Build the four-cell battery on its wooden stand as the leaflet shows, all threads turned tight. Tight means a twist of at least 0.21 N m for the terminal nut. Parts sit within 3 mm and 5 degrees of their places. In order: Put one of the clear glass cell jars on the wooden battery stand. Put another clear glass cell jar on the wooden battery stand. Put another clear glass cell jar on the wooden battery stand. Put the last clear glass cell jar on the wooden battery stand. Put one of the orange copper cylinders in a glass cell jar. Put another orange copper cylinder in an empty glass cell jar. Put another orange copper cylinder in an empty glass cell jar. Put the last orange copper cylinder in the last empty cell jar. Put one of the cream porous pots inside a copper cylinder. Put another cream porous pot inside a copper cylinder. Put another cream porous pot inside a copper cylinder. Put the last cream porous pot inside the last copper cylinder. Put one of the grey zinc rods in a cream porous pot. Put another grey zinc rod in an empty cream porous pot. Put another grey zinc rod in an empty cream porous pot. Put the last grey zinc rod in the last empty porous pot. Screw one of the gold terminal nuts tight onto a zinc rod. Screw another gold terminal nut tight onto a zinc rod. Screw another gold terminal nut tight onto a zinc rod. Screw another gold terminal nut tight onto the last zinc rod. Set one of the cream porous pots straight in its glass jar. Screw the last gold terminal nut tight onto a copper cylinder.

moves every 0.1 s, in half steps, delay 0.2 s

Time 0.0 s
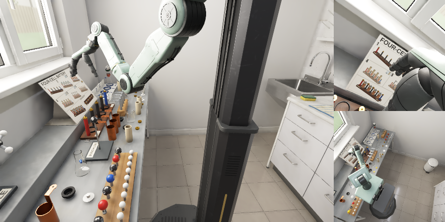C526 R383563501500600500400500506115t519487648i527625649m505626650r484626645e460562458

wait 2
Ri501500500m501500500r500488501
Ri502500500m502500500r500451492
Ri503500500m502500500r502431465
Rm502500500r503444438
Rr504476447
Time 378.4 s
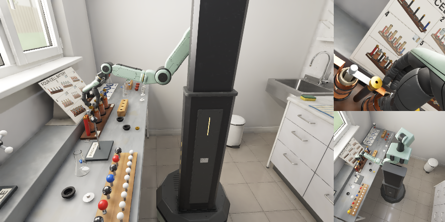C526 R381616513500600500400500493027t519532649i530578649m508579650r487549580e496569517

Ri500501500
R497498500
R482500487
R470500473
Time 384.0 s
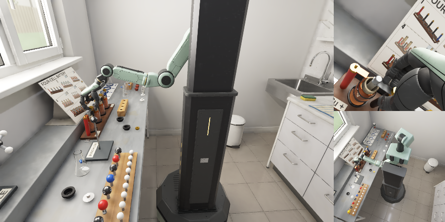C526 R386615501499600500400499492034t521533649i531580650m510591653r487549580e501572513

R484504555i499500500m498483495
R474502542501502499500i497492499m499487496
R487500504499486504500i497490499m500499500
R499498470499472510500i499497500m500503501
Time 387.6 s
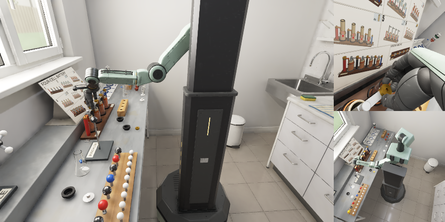C526 R382616506497600505448494585016t517539648i531577650m508572649r486551567e487560499

Ri501500499
Rt500500499i500500499m500502500
Rt501500499i500501499
Rt501498500i500503500m500503500
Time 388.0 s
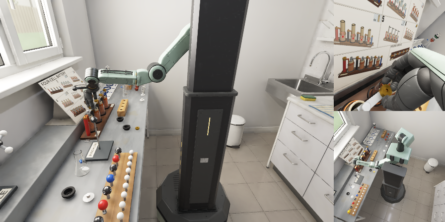C526 R382616505497600505448494585020t515537648i532577650m508575650r486551567e487559499

Rt502494500i500506500m500506499r500499503
Rt504494500i499504500m500506499r500499506
Rt503497500i499501500m500503500r500499506
Ri499498500r500499507
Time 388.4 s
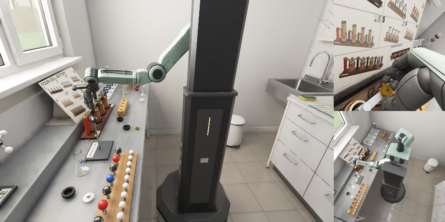C526 R381616505497600505448494585031t517532648i532583650m508581649r486550571e486559499

Rr500499506
Rm500499500
Rr500500502
hold
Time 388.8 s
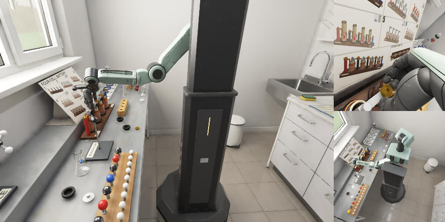C526 R381616505497600505447495585030t519531648i531581650m508581650r486548579e487559499

R500500500500498500500
R500500500500476500500
R501500501499452499500
R504500504499440499500
R503500503500438500500
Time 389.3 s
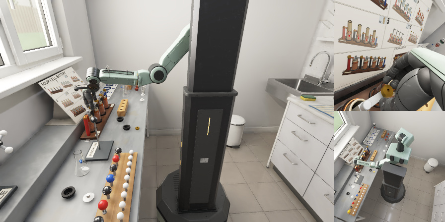C526 R381616505497600504433495574030t519531648i531581650m508581650r486548579e491564502

R501500501499436501500
R500500503499438501500
R500500503499440501500
R500500503499440501500
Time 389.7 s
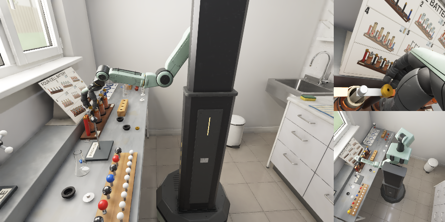C526 R382616505496600502406495535030t519531648i531581650m508581650r486548579e499570508

R500500503499442501500
R500500503500442500500
R501498501500444500500i500499500m500499500
R500500500497456500500t501503500i500496500m500496500
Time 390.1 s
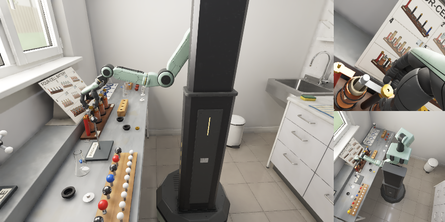C526 R382616506495600501401495490030t519531648i531581650m508581650r486548579e499571514

R499500501497470500500m500496500
R499498501499484499500t501503500i500496500m500496500
R500498500499500499500t500503500i500496500m500495500
R501500499500518500500i500495500
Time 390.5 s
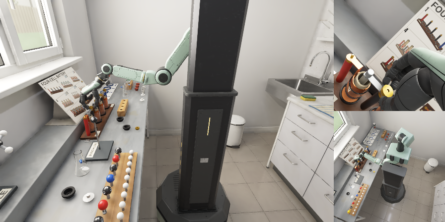C526 R381616506495600499406495466023t519534648i531577650m508577650r486548579e496569518

R504502499500532500500t500499500i499500500m501500500
R504500499500542500500t502511497i499495498m500495497r500500499
R501500499500548500500t503522493i498490496m499489494r500500496
R501500499500550500500t503527490i498486495m499484493
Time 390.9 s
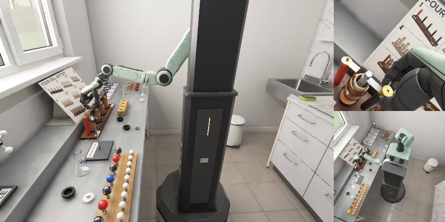C526 R381616505495600499401495487021t519536648i531575650m508577650r486548579e499571515

R501500499500550500500t503526491r500500496
R501500501503552500500t503521494i498490497m500486495r500500497
R501498501503552500500t505522493m499485494r500501497
R501500501500552500500t507525491i497488496m499483493r500501497
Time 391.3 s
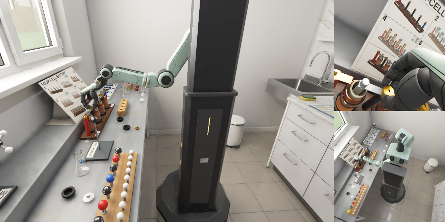C526 R381616505495600501403495525017t516538647i531573649m508577650r486549574e500571510

R500500500500550500500t508525491r500501497
R500500500501544499500t510525491r500501497
R501500499501534499500t511525491m499484493r500501497
R501498499501520499500
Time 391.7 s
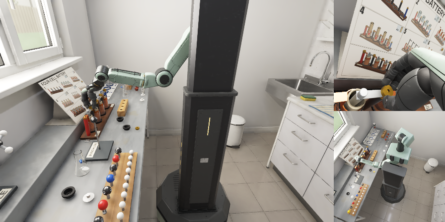C526 R381616505496600503418495558016t513539647i531573649m508576650r486550570e495567505

Rt514525491i497487495r500501499
hold
R501498499
Rt509518494i498489496m499491496
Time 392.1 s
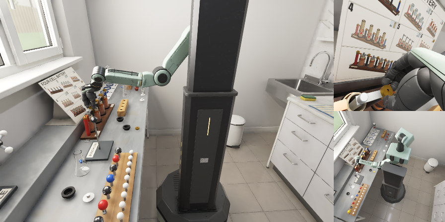C526 R382616506497600504424495564016t514539647i532575650m508574649r486551568e494566504

Rt502505499i499496499m500498499
Rt499500500i500499500m500501500
Rt500499500i499500500
Ri499500500m500501500
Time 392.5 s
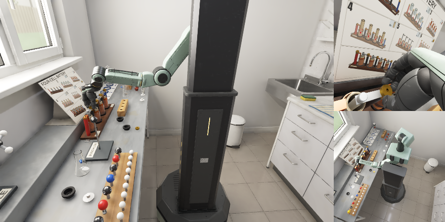C526 R382616505497600504424495565019t513538647i532576650m508576650r486551568e494566504

Rt501499500i500501500
Rt500497500i500503500m500503500
Rt500496500i500503499m500503499
Rt500497500
Rt500499500i500501500
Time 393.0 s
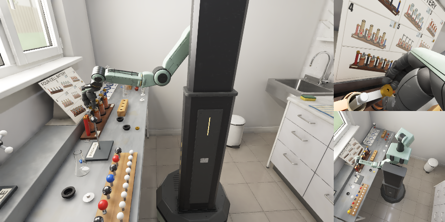C526 R382616505497600504424495565024t513535647i532579650m508579650r486551568e494566503

hold
Rt503500501m500500501r500498504
Rt504499501r500497507
Rt504499501i499500500r501497508
Rt503499501m500501500r500499507
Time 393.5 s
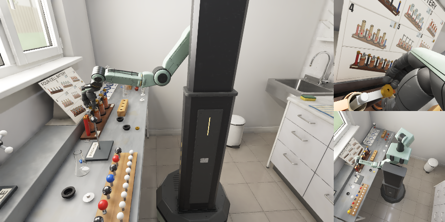C526 R381616505497600504424495564028t516533648i531580650m508580650r486549572e494566503

R500500500499494501500
R501500501499472501500r500501503
R503502506499450501500
R503500506499442501500t501500500
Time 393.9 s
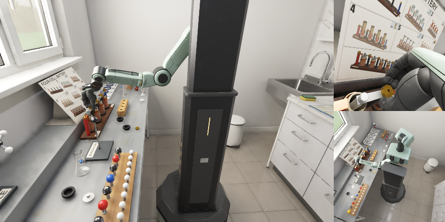C526 R381616505496600503418495557030t519532649i531580650m508581650r486548579e496568505

R501500504500442500500
R501500501500442500500
R500500500499442501500
R500500500499442501500
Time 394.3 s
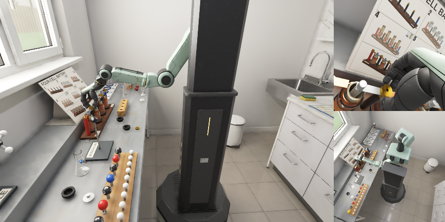C526 R382616506495600501401495516030t519532649i531580650m508581650r487549580e500571511

R500500503499442499500t500502500i500499500m500499500
R500500503499452499500t500505500i500496500m500495500
R500500503497464500500t500505500i500496500
R500500500499478501500t500505500i500495500m500495500
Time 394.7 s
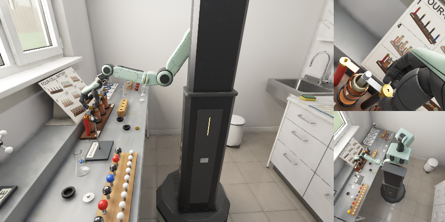C526 R382616506495600499403495475026t519534649i531579650m508579650r487549580e498570517

R500498500500494500500t500502500i501500500m500495500
R501500499499514499500i500499500m500499500
R501500499499532499500t501511497i499495499m500496498r500500499
R503500497500542500500t502522493i498490497m500491495r500500496
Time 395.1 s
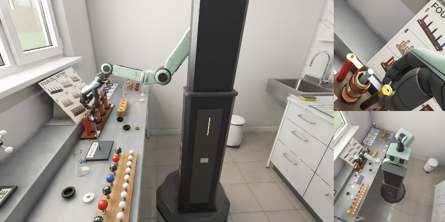C526 R381616506495600498405495470021t519536649i531577650m508576651r487549580e497569518

R500500497501546501500t504530488i498485495m499485493
R500498497501548501500r500500496
R500498497500550500500t508528489r500500497
R499498499500552500500r500500497
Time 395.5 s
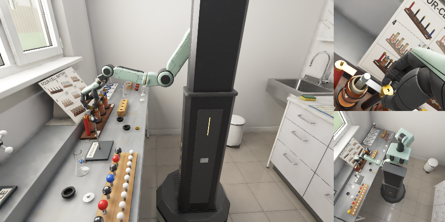C526 R382616506495600500400495503016t515540648i532575650m507576650r487549575e500571513

R499498499501552501500t512527490r500501497
R497498497503552500500
R497496494501550499500t514527490i496486495r500501497
R497496494500544500500
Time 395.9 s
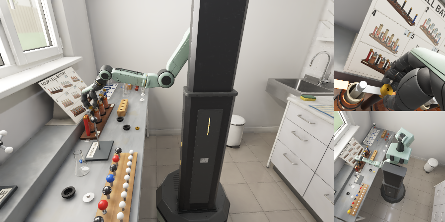C526 R382616506495600502409495541015t513540647i532575650m507573649r487550572e499570508

R497498497500538500500i496485495r500501497
R499496499500524500500
Rt515528489m500489495r500501498
hold
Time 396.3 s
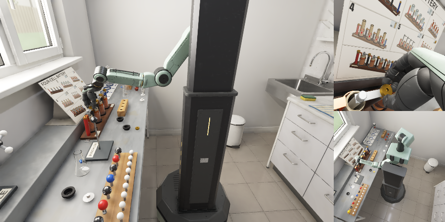C526 R382616506496600503423495564015t514540647i531576650m507572648r487551568e495567504

Ri497483494m500492497
Rt512522492i497486495m500494497
R494498494t505508498i499495498m500498499
Rt500499500i499500500m500501500
Ri500501500
Rt501500500
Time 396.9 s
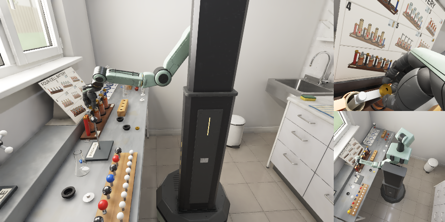C526 R382616506496600503424495564016t514539648i531577650m507572648r487551567e495567504

Rt501500500i500501500m500500499
Rt502499500i500503500m500502499
Rt503495500i500504500m500505500r500499503
Rt506494500i500502500m501506501r500497507
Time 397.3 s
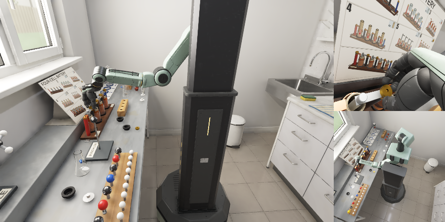C526 R381616505495600503424495565021t513536648i531579650m507575648r487551567e494567504

Rm502506501r500497508
Rt503499501m501503501r500499507
Ri499500500m500500501r500500505
Rr500500504
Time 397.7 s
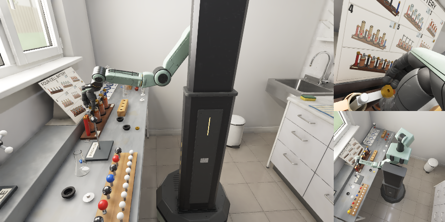C526 R381616505496600503424495564031t519531648i531581650m508582649r487548576e494566504

Rm500499500
hold
R500498500t500499500i500501500m500501500
R501490499t500495500i500504500m500505500
R500480500t500492500i500508500m500508500
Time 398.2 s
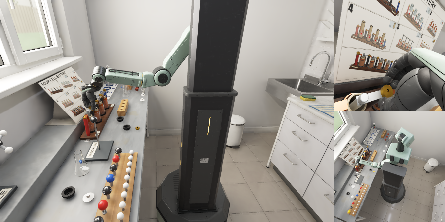C526 R381616505496600503424495564030t519532649i530581650m508581650r487548580e494566504

R500474503500496500500t500491500i500509500m500509500
R500470506501490499500
R500482514500476497500
R500494523500462497500
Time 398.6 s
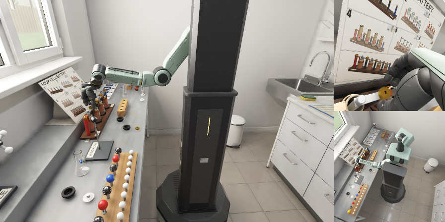C526 R381611505496600503422495562048t519523649i530590650m508590650r487548580e494567504

R501502530500450497500t500499500
R500502534499444496500
R500502534497444497500
R498504533497444497500
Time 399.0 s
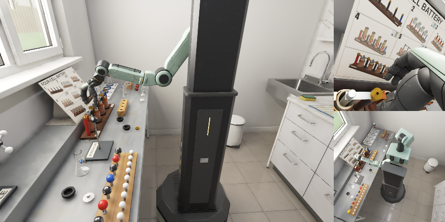C526 R381610511498600502406497535051t519521649i530591650m508591650r487548580e497569511

R499504530500448497500
R499504527499456499500
R501514518499470499500
R500526511499482499500
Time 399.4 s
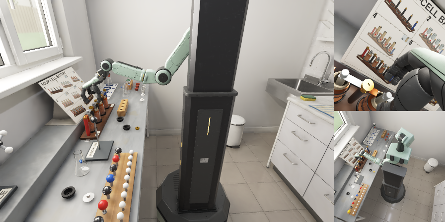C526 R381611517499600501400499495052t519521649i530591650m508591650r487548580e496568519

R499544504
R499556501500498500500
R503550500
R503532500
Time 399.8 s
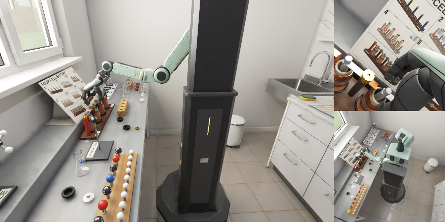C526 R381619519500600500401500483052t519521649i530591650m508591650r487548580e495568521

R500516500
hold
R500500500
hold
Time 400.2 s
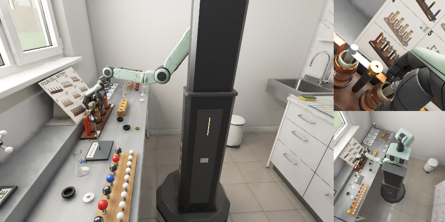C526 R381625519500600501402500483052t519521649i530591650m508591650r487548580e496568521

Rt500502500i500499500m500499500
Rt500505500i500495500m500495500
Rt500505500
Rt500505500i500495500m500495500
Rt500504500i500495500m500495500
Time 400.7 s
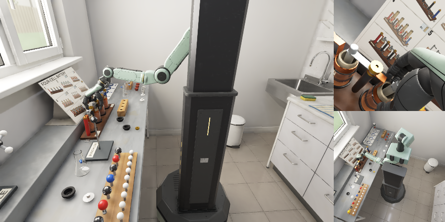C526 R381625519500600501401500483045t519524649i530588650m508588650r487548580e496568521

Rt500504500i500495500m500495500
Rt500504500i500494500m500500499
Rt500505500i500500499m500501500
Rt500501500i500498500m500499500
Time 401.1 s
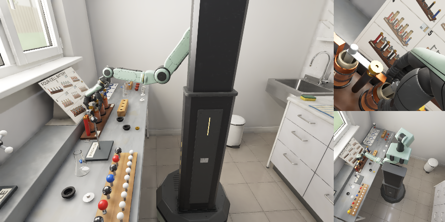C526 R381625519500600501401500483036t519529649i531583650m508584650r487548580e496568521

Rt500504499i500495499m500496499r500500499
Rt501508498i499492499m500493498r500500497
Rt501511497i499492498m500493498r500500496
Rt501512497i499492498r500500496
Rt501508499i499494499m500496499r500500497
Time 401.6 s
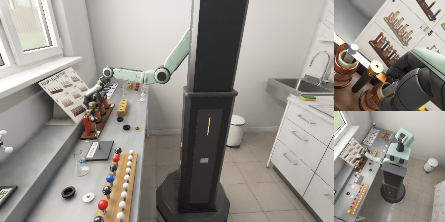C526 R381625519500600501401500483033t519531649i531582650m508583650r487548578e496568521

Rr500500497
R501498499t501508498r500501497
R500498500t501510497i499493498m500495498r500501497
R499498504t501511497i499492498m500494498r500501497
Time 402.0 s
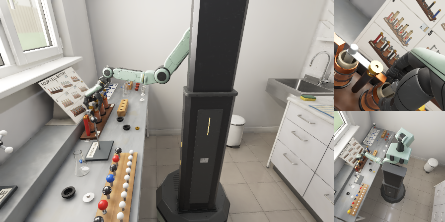C526 R381625519500600501401500483033t520531649i531582650m508583650r487548573e496568521

R499498504t501510498i499493498r500501497
Rt500508499i499494499m500496499r500501497
Rt500510498r500501498
R500500503t501512497i499493498m500495498r500502499
